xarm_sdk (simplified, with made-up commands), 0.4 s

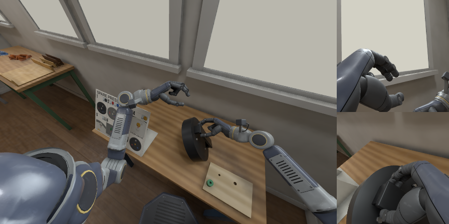R 458 -76 1066, -18 80 -57, 98 17 -7, 48, tips 15 16 124, 23 79 125, 6 79 125, -10 43 56, -22 42 51. L 467 36 1249, -1 -92 -39, -55 33 -77, 30, tips 15 -24 125, 23 -69 125, 6 -69 125, -10 -40 66, -22 -39 60. Base. Camera 110 18 1557, 65 15 -74, 23 -97 0
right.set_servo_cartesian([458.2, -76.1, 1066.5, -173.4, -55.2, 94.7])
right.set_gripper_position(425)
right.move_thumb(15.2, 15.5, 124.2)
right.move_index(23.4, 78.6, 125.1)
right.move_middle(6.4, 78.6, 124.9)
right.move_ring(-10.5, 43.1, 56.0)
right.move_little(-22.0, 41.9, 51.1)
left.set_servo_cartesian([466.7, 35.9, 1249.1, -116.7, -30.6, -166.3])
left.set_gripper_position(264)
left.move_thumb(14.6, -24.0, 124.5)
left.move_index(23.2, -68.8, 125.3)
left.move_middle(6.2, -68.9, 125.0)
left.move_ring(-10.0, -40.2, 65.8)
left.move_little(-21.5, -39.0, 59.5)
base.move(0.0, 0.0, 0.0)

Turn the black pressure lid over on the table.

right.set_servo_cartesian([451.9, -19.2, 1045.2, -174.3, -38.4, 95.1])
right.set_gripper_position(297)
right.move_thumb(16.1, 50.6, 114.2)
right.move_index(21.6, 59.1, 121.1)
right.move_middle(5.4, 60.2, 119.8)
right.move_ring(-10.7, 43.3, 55.6)
right.move_little(-21.3, 41.0, 51.9)
left.set_servo_cartesian([468.3, 36.9, 1249.0, -117.0, -30.7, -166.1])
left.move_thumb(14.6, -23.6, 124.7)
left.move_index(23.2, -69.0, 125.4)
left.move_middle(6.2, -69.0, 125.0)
left.move_ring(-10.1, -40.7, 64.9)
left.move_little(-21.4, -38.7, 59.8)
base.move(0.1, 0.0, 0.0)
